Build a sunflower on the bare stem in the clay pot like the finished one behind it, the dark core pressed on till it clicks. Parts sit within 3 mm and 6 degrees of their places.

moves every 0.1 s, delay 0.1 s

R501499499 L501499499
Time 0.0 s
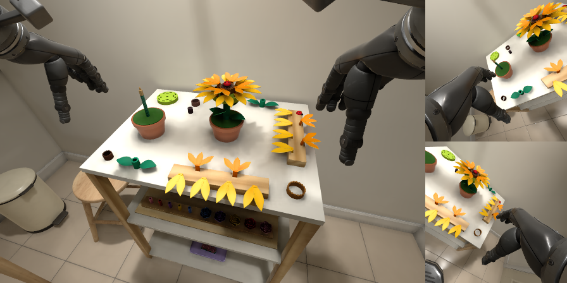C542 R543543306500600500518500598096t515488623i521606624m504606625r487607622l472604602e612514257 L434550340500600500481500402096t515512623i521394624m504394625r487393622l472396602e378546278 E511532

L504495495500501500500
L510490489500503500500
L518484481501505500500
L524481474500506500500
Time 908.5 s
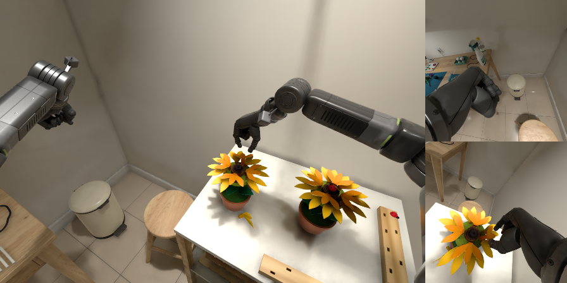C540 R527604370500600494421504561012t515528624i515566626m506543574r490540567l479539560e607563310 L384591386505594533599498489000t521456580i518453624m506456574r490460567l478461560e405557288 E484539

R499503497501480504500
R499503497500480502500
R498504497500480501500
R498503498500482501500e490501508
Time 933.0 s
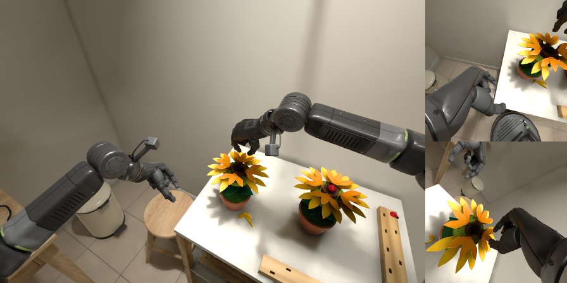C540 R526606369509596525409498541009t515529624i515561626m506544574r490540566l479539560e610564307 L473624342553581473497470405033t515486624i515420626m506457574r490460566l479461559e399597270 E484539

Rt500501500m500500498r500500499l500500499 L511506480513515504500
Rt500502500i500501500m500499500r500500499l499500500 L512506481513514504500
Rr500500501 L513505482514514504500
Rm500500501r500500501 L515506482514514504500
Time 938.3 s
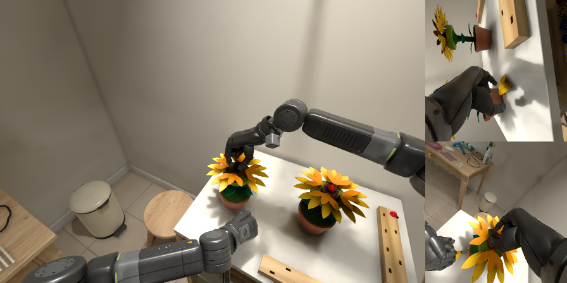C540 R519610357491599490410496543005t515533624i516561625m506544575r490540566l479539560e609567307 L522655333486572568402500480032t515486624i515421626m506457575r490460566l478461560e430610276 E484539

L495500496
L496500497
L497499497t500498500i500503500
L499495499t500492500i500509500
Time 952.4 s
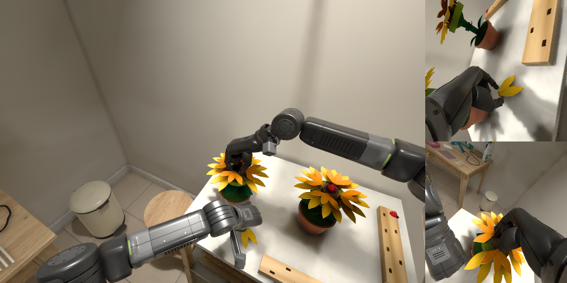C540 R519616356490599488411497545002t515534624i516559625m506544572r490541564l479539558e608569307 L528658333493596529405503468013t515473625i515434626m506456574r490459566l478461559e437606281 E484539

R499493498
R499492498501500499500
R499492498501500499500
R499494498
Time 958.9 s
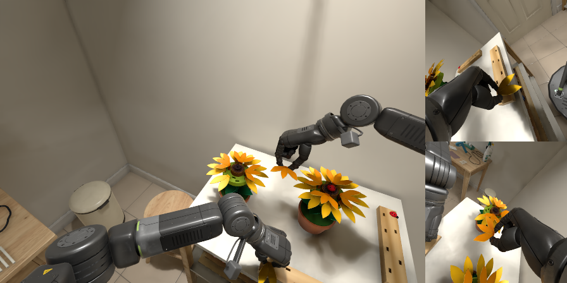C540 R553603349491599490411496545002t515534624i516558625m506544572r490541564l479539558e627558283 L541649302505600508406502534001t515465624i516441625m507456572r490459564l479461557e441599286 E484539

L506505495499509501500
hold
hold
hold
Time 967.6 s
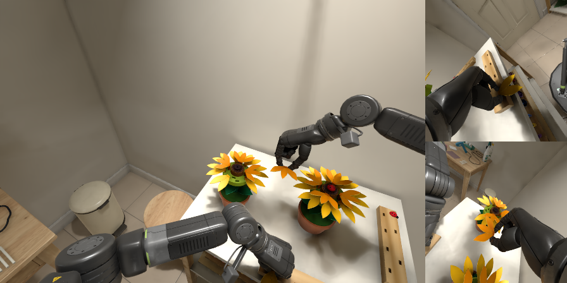C540 R553603349491599490411496545002t515534624i516558625m506544572r490541564l479539558e627558283 L543655299511599511411504545003t515466624i516441625m507456572r490459564l479461557e444603284 E484539

L499497499
L499495500
L499493500t501499500
L499492499
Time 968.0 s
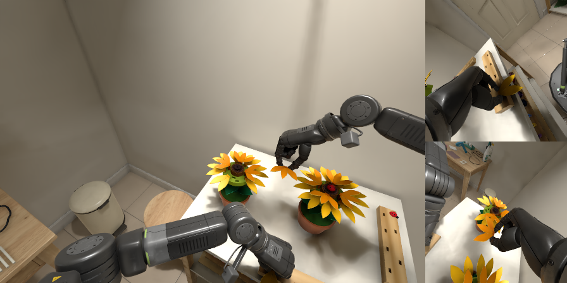C540 R553603349491599490411496545002t515534624i516558625m506544572r490541564l479539558e627558284 L543654299511599511411504545003t515466624i516441625m507456572r490459564l479461557e444603284 E484539

L499491499
L499489499t500499500
L498487501
L494483507499497497500
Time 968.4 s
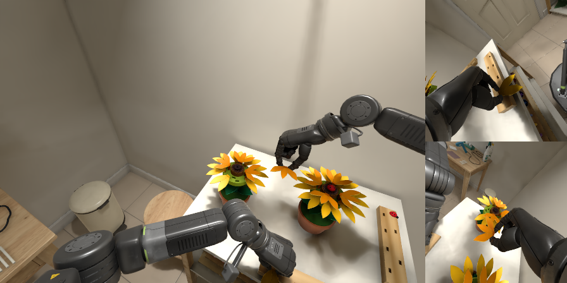C540 R553603349491599490411496545002t515534624i516558625m506544572r490541564l479539558e627558283 L543651299511599512411504545003t515466624i516441625m507456572r490459564l479461557e443601285 E484539

L488478516499493493500
L480471526498490490500e471489504
L476466532498489489500e467482507
L474464535497489490500e471483505
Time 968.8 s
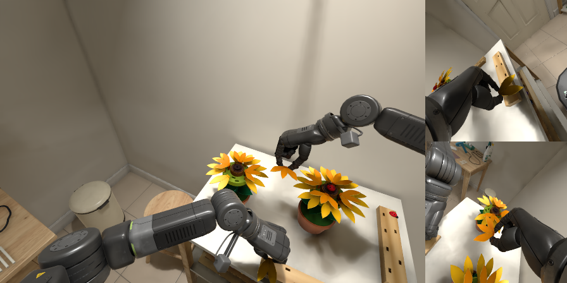C540 R553603349491599490411496545002t515534624i516558625m506544572r490541564l479539558e627558284 L539643305518598511408512538003t515466624i516441625m507456572r490459564l479461557e436599286 E484539

L475464535497490492500
L475462534497491495500
L475460534496491498500
L476462536496492502500
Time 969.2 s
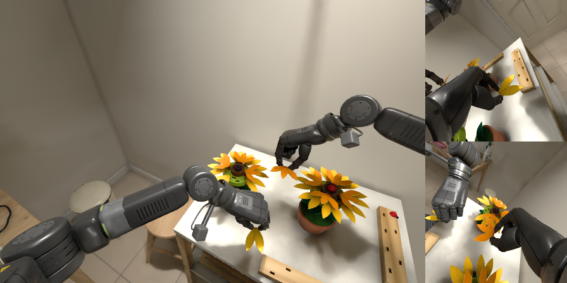C540 R553603349491599490411496545002t515534624i516558625m506544572r490541564l479539558e627558283 L530628320527596510406524524003t515466624i516441625m507456572r490459564l479461557e426593287 E484539

L478465539496493505500
L482469541496494509500
L486472543496495511500e522459520
L493482540497496512500e529456519
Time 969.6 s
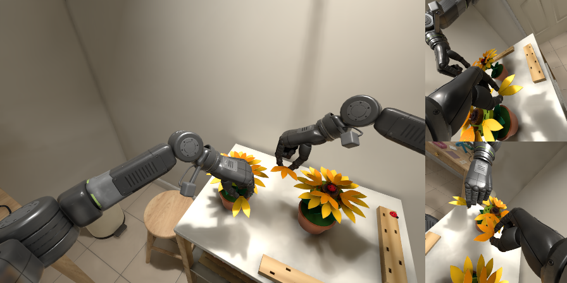C540 R554603349491599490411496545002t515534624i516558625m506544572r490541564l479539558e627558283 L521614336520598507403519512003t515466624i516441625m507456572r490459564l479461557e426582292 E484539

L500492537498497511500e536460515
L506502527499498509500e536470509
L508508517500498506500e530482505
L505506508e518493502
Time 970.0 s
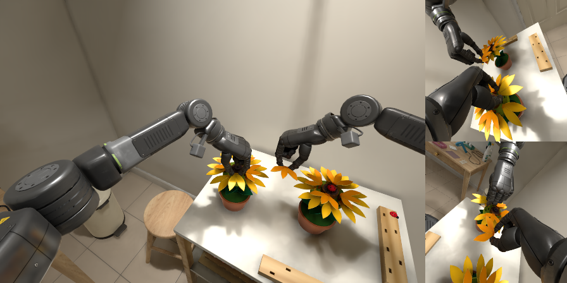C540 R553603348491599490411496545002t515534624i516558625m506544572r490541564l479539558e627558283 L519610350505600503400505508003t515466624i516441625m507456572r490459564l479461557e439567298 E484539

L502502502e509498501
L499499499e502499500
hold
L499499498
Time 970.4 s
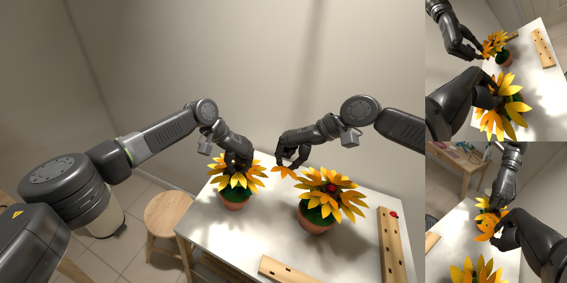C540 R553603348491599490411496545002t515534624i516558625m506544572r490541564l479539558e627558283 L521612353503600504400502506003t515466624i516441625m507456572r490459564l479461557e443565299 E484539

hold
hold
hold
hold
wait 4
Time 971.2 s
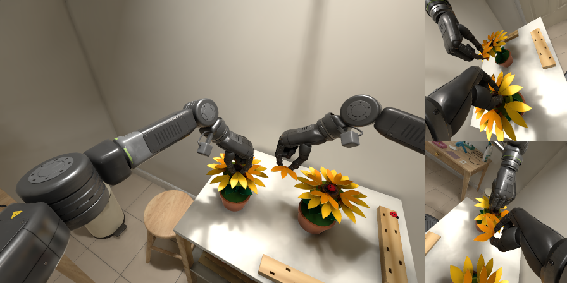C540 R553602348491599490411496545002t515534624i516558625m506544572r490541564l479539558e627558283 L521612353503600504400502506003t515466624i516441625m507456572r490459564l479461557e443565299 E484539

hold
L500498498
Lt499499500
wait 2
L499501498499501499500
L499503498t501498499
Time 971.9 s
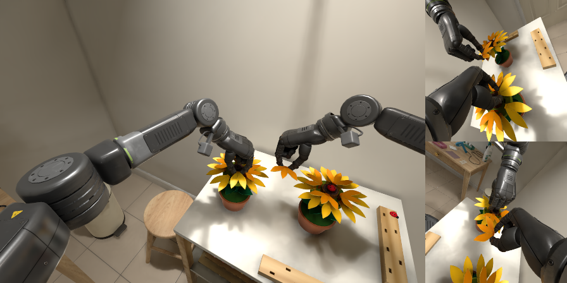C540 R553602348491599490411496545002t515534624i516558625m506544572r490541564l479539558e627558283 L521612353503600504400502506003t515466624i516441625m507456572r490459564l479461557e443565299 E484539

L499505498499502498500
L499505498499502498500
L499505498t500499500
L499503499
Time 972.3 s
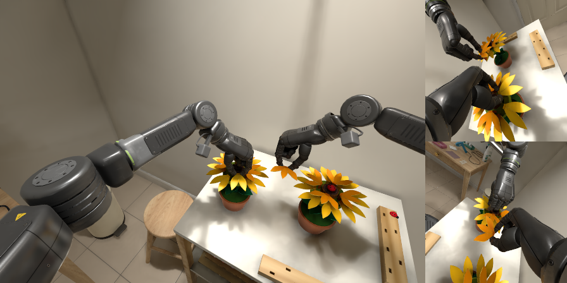C540 R553602348491599490411496545002t515534624i516558625m506544572r490541564l479539558e627558283 L521614352505600502401505509002t515466624i516441625m507456572r490459564l479461557e444567299 E484539

hold
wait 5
L499499498
hold
hold
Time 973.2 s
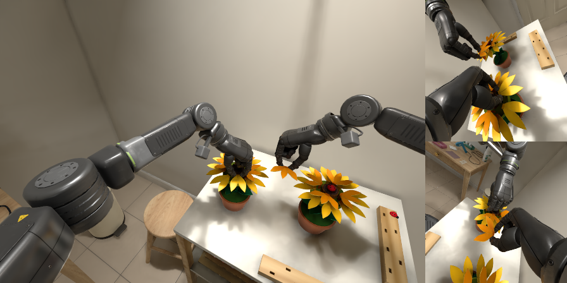C540 R553602348491599490411496545002t515534624i516558625m506544572r490541564l479539558e627558283 L521615352505600502401505509003t515466624i516441625m507456572r490459564l479461557e444567299 E484539

hold
L499499499499499500500
L498500499498498500500
L498501499
hold
L499500499
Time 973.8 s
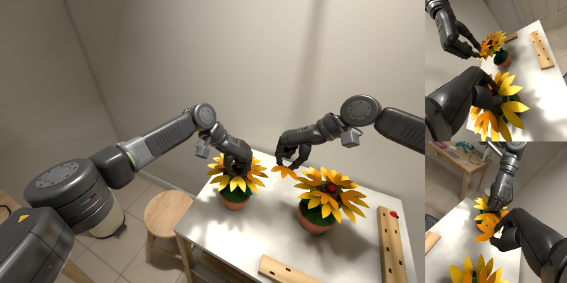C540 R553602348491599490411496545002t515534624i516558625m506544572r490541564l479539558e627558283 L521616352505600500400505507003t515466624i516441625m507456572r490459564l479461557e444568298 E484539

hold
hold
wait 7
L499499498501499499500
hold
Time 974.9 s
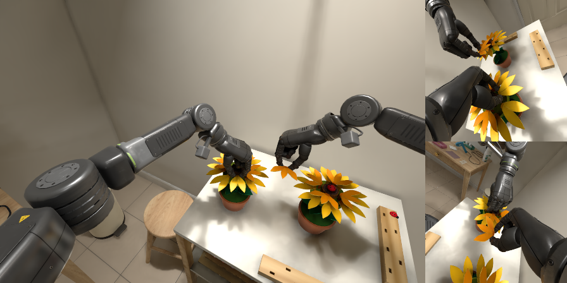C540 R553602348491599490411496545002t515534624i516558625m506544572r490541564l479539558e627558283 L521616352505600500400505507003t515466624i516441625m507456572r490459564l479461557e444568298 E484539

L499500498
L500500498
L500501498
hold
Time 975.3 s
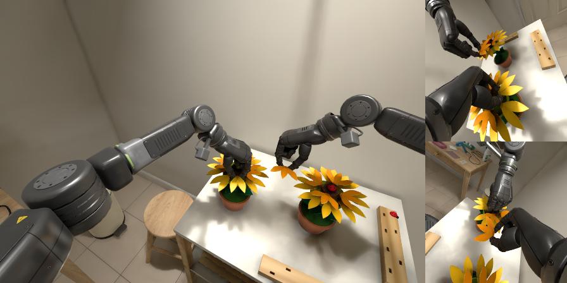C540 R553602348491599490411496545002t515534624i516558625m506544572r490541564l479539558e627558283 L521616352506600501400506506003t515466624i516441625m507456572r490459564l479461557e443568298 E484539

L499500499
L499500499
hold
L499500498
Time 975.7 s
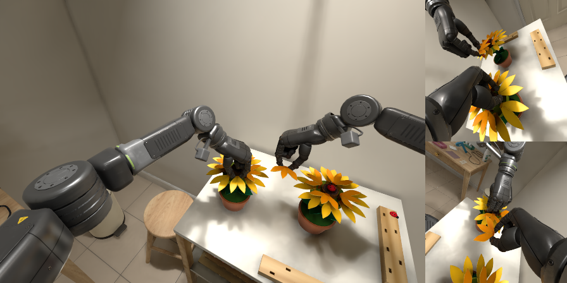C540 R553602348491599490411496545002t515534624i516558625m506544572r490541564l479539558e627558283 L521617352506600501400506506003t515466624i516441625m507456572r490459564l479461557e443569298 E484539

hold
Lt500499500
Lt500501500i500499500
L499497499t500502500i500498500
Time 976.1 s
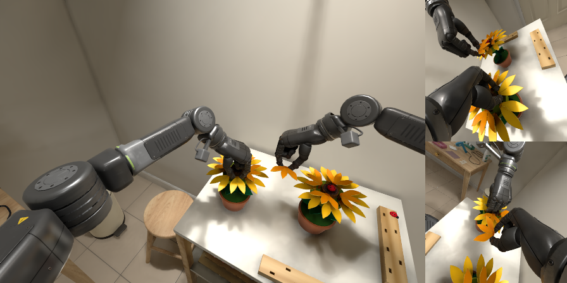C540 R553602348491599490411496545002t515534624i516558625m506544572r490541564l479539558e627558283 L521617352506600501400506506003t515466624i516441625m507456572r490459564l479461557e443569298 E484539

L499495499
L499493499
L499491498t500501500m500500501r500500501l500500501
L499488498m500500502r500500502l500500502e501491502
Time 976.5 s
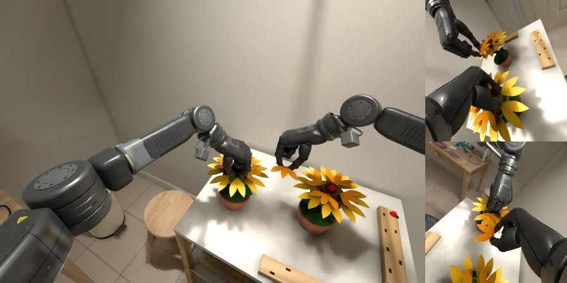C540 R553602348491599490411496545002t515534624i516558625m506544572r490541564l479539558e627558283 L521616352506600501400506506005t515468624i516439625m507456572r490459564l479461557e443568298 E484539

L499486498i499499500e501487503
L498484499e501485503
L498485499e501487502
L499489499
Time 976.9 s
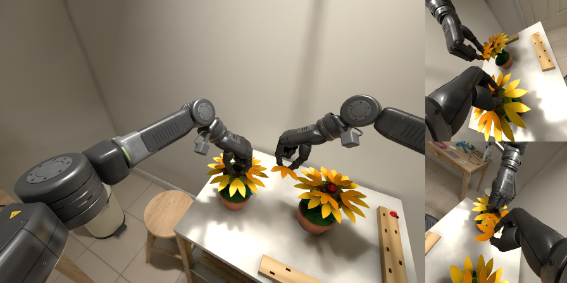C540 R553603348491599490411496545002t515534624i516558625m506544572r490541564l479539558e627558283 L520611352506600501400506506006t515468624i515438625m507456574r490459566l479461559e442564299 E484539

hold
hold
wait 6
Lt504499500i500496501m499501501
Lt527487497i499478501m499498517r500501507l500500501
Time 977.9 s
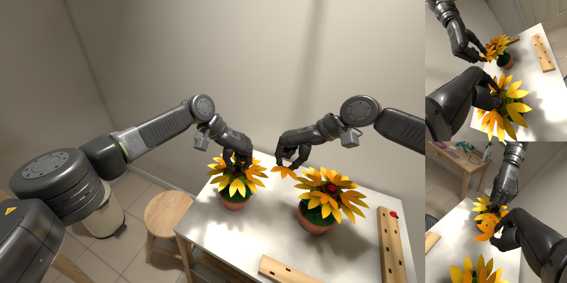C540 R553603348491599490411496545002t515534624i516558625m506544572r490541564l479539558e627558283 L520609352506600501400506506006t515468624i515438625m507456574r490459566l479461559e442562299 E484539

Lt546469485i501447493m497473545r498493532l500501513
Lt545453469i507434480m496421544r493453553l493479540
Lt520446458i509448476m498401514r491408533l481436537
Lt496456463i509473482m501420482r492409501l479423513
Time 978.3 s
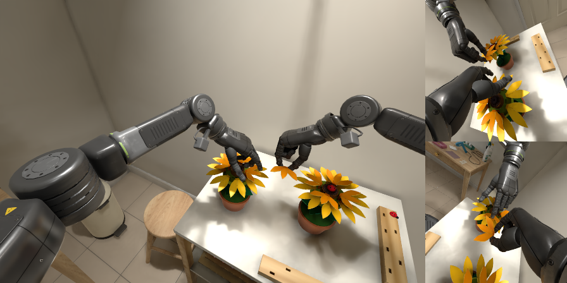C540 R553603348491599490411496545002t515534624i516558625m506544572r490541564l479539558e627558283 L520609352506600501400506506026t567432604i519377615m502405627r485436615l477453590e442562299 E484539

Lt490475478i506490491r499443478l487442488
Lt493492494i502501501m501491492r502482485l497477487
Lt499507506i495523517m500519513r502502501l500495496
Lt494521513i491555526m500568519r503547519l502515509
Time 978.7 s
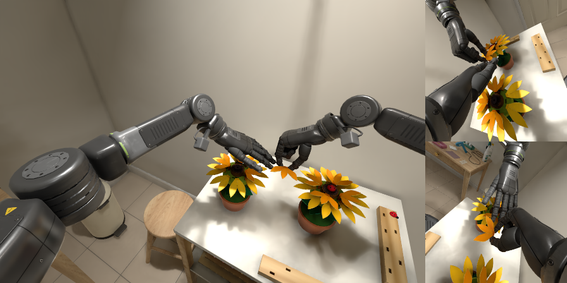C540 R553603348491599490411496545002t515534624i516558625m506544572r490541564l479539558e627558283 L520609352506600501400506506027t560399576i526363604m504350606r482359601l459382590e442562299 E484539

Lt483535512i492578519m501598487r506589499l511558510
Lt470543501i498566505m502579458r507588461l517575481
Lt471537493i501540496m501538453r504550451l514557463
Lt481523495i501513497l509520464
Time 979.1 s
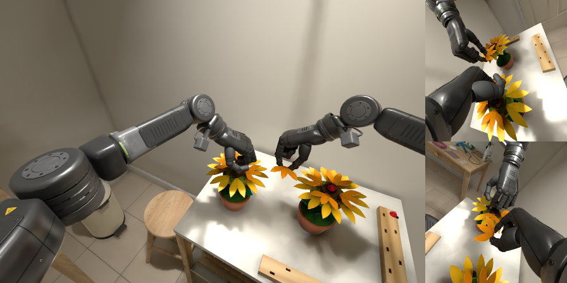C540 R553603348491599490411496545002t515534624i516558625m506544572r490541564l479539558e627558283 L520609352506600501400506506000t536438587i517446626m505453590r489456588l471454588e442562299 E484539

Lt491508495m501501492l504503485
Lt492507496i499496501m501500497r500500494l501500494
L499500498503500501500t493506497i499495501l501500496
L499504497508501502500t494505496i498494501
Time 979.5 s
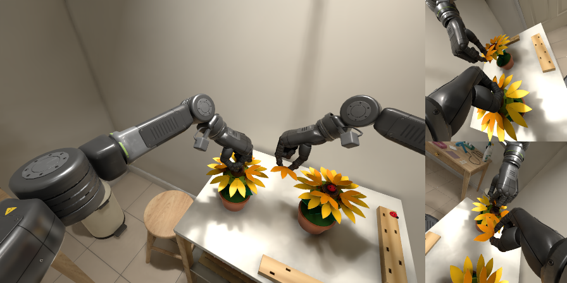C540 R553603348491599490411496545002t515534624i516558625m506544572r490541564l479539558e627558283 L520609352506600501400506506000t530451586i519460621m506456574r490460568l478461562e442562299 E484539

L499507497512501503500t494506497i497492503
L500509496514501503500t495505495i497491503
L500509497512501502500t495506496
L500509497t495504496
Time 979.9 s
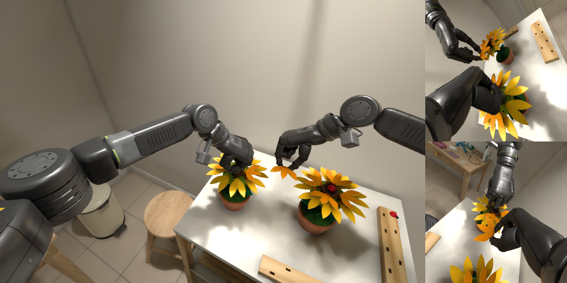C540 R553603348491599490411496545002t515534624i516558625m506544572r490541564l479539558e627558283 L520612352502598517400500508000t528456584i518455623m506456574r490460566l478461560e437562299 E484539

L499507499502500500500t498502498i498496501
Lt499501498
L499499499t500500498i498496501
Lt499499499
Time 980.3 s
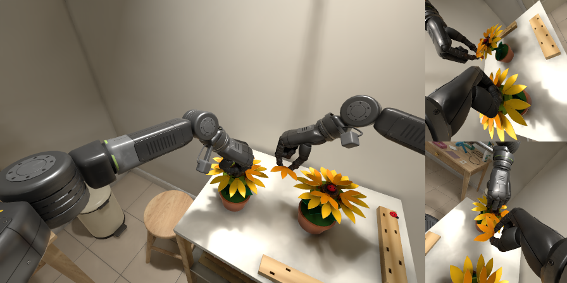C540 R553603348491599490411496545002t515534624i516558625m506544572r490541564l479539558e627558283 L520615352502598521400500508000t525458581i518455624m506456574r490460566l478461560e435563298 E484539

Li499497501
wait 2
Lt498499499
hold
Lt498498499i500499500
hold
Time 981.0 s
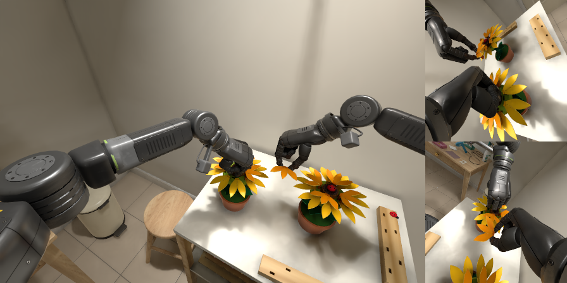C540 R553603348491599490411496545002t515534624i516558625m506544572r490541564l479539558e627558283 L520615352502598521400500508000t522457581i517453624m506456574r490460566l478461560e435563298 E484539

hold
L501500498i500498501
L501501497
L501502497
L500502498
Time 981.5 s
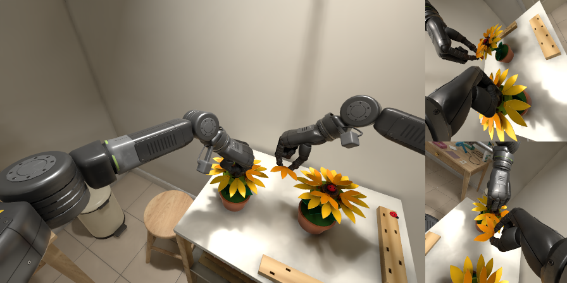C540 R553603348491599490411496545002t515534624i516558625m506544572r490541564l479539558e627558283 L521615352502598521400500508000t521456580i518453624m506456574r490460566l478461560e436563298 E484539

L499502499
L499501499
hold
L500500499
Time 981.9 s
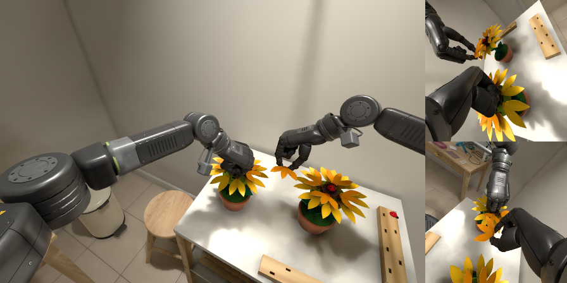C540 R553603348491599490411496545002t515534624i516558625m506544572r490541564l479539558e627558283 L521616352502598521400500508000t521456580i518453624m506456574r490460566l478461560e436564298 E484539

hold
hold
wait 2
L499500499
hold
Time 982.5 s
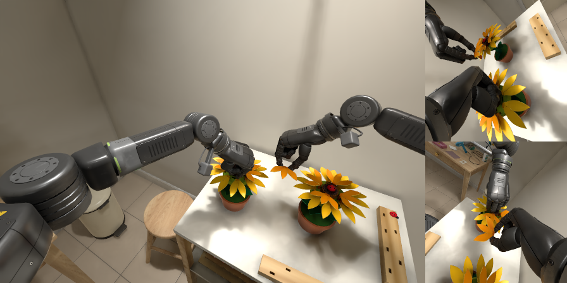C540 R553603348491599490411496545002t515534624i516558625m506544572r490541564l479539558e627558283 L521617352502598521400500508000t521456580i518453624m506456574r490460566l478461560e436564298 E484539

hold
hold
L500498498
L500496498
L500493498
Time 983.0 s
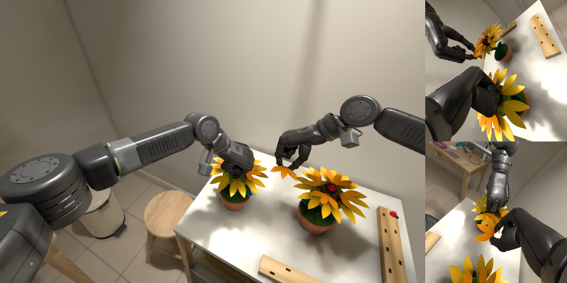C540 R553603348491599490411496545002t515534624i516558625m506544572r490541564l479539558e627558283 L521617352502598521400500508000t521456580i518453624m506456574r490460566l478461560e436564298 E484539

L499491499
L499489499
L499487499
L499487499e501490501
